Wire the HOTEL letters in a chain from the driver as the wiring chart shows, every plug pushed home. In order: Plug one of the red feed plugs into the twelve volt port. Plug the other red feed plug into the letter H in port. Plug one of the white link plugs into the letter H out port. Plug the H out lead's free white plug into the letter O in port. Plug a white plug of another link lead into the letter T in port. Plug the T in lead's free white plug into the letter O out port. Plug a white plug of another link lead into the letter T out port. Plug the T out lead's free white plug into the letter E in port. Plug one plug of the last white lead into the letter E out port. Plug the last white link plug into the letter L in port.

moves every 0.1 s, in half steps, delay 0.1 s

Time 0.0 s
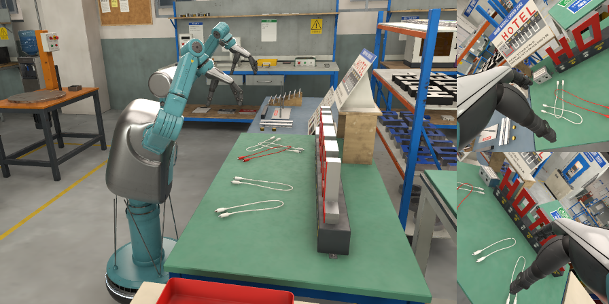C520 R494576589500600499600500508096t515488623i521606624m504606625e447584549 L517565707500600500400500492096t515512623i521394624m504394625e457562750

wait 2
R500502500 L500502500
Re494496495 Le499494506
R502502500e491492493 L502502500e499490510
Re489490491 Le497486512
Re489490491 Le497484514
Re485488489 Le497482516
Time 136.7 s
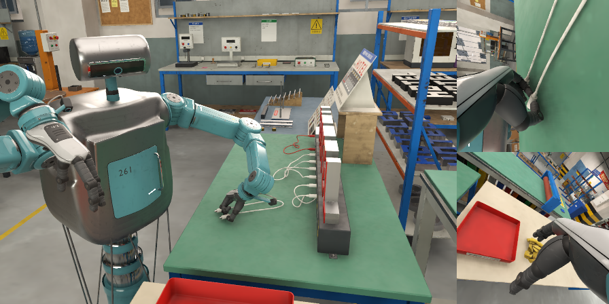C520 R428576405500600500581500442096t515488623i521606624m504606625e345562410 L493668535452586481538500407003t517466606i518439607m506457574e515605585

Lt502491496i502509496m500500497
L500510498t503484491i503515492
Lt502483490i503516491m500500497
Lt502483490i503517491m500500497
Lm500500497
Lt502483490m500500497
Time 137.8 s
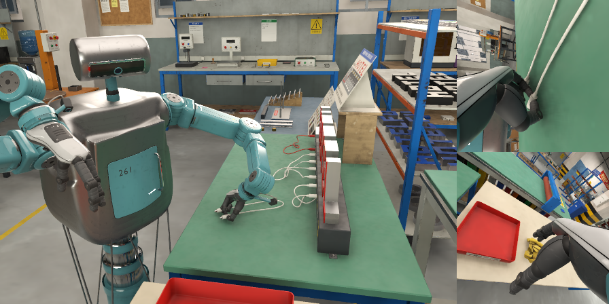C520 R428576405500600500581500442096t515488623i521606624m504606625e345562410 L493668535453586480540500408001t517464605i518440607m507456566e515605585

L534466503500460498500t502486492i503515492m500499498e503472538
L542472504500448498500t501490495i502511494m500499497
L548480504500444498500t501493497i501508496
L550484504502444498500m500499499
L550486504502444498500i502508496
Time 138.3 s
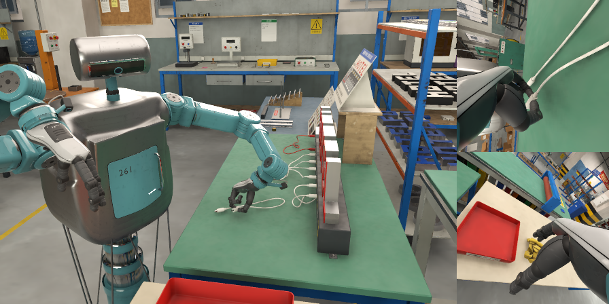C520 R428576405500600500581500442096t515488623i521606624m504606625e345562410 L504661535466587464572500431001t517464605i518441607m507455562e515600595

L550488502502444500500
L552492503502444500500
L552494503502444498500
L552494503502444498500e491482531
L552494503502444498500
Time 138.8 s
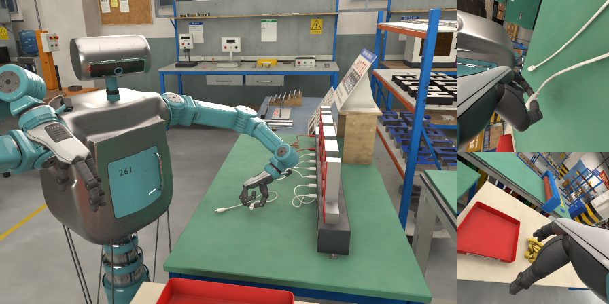C520 R428576405500600500581500442096t515488623i521606624m504606625e345562410 L518659535488588454597500475002t517464605i519441608m507455562e513597604

L552496503502444500500
L550498502502444500500
L552498501502444500500
L552498501502444500500
L552500503502444500500
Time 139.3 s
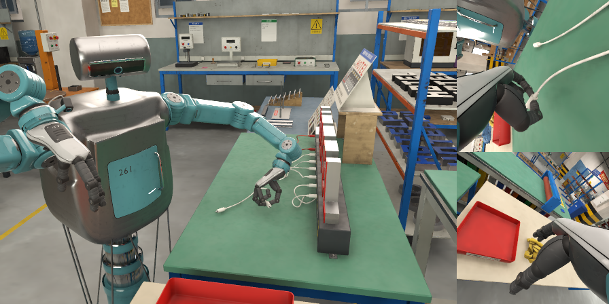C520 R428576405500600500581500442096t515488623i521606624m504606625e345562411 L533658535512589456597500526002t517464605i519441608m507455562e510594611

L552500501502444500500t502491496i501510494m500500501
L552500501502446500500t502489495i501511493
L552502501502446500500t502487494i502513492
L552504501502444500500t502485493i503515491e497488510
L552504499502444502500t503484491i504516489
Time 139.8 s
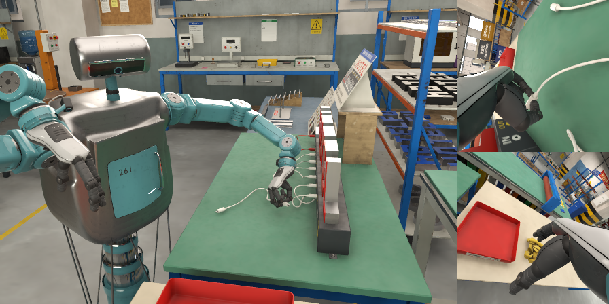C520 R428576405500600500581500442096t515488623i521606624m504606625e345562411 L547658536530590469572500570001t517464606i518441607m506455563e508593615

L552504499500444502500t503482490i504518488
L548506498500446502500t502484491i503517489
L544508498502450500500
L541508496502462500500t503483490i504518488
L539510495500476500500
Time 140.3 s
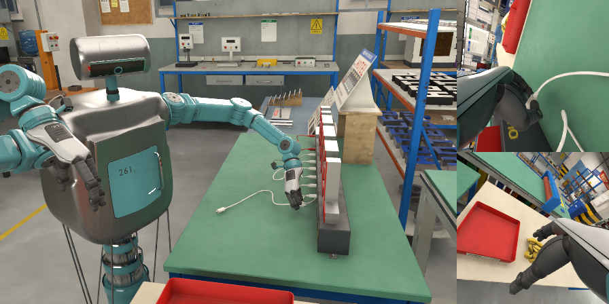C520 R428576405500600500581500442096t515488623i521606624m504606625e345562411 L560660537539591487532500595001t518464605i519441607m506455563e508591615

L528508497500488500500t502484491i503517489
Lt502488494i503513492m500500499
L502500498t501492497i502509495m500500498
L500500500t501493497i502508495m500500499
hold
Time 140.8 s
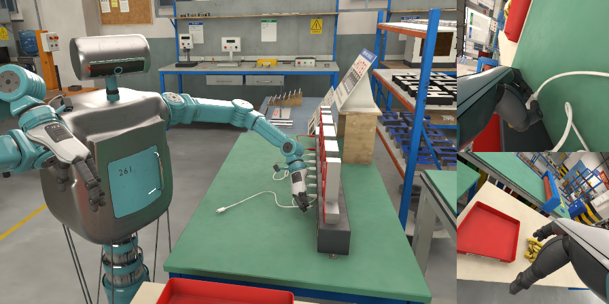C520 R428576405500600500581500442096t515488623i521606624m504606625e345562411 L565661536540591490524500597001t518464606i519441607m507455562e510592613

Lm500500501
hold
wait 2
L500500500500498500500
hold
hold
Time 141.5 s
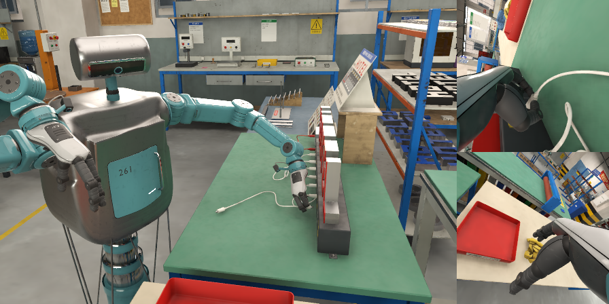C520 R428576405500600500581500442096t515488623i521606624m504606625e345562411 L565661536540591490524500597001t518464606i519441607m506455562e510592613

L504496500501500506500
L508492501503498512500
L512492499501498510500
L512496499
L510500497
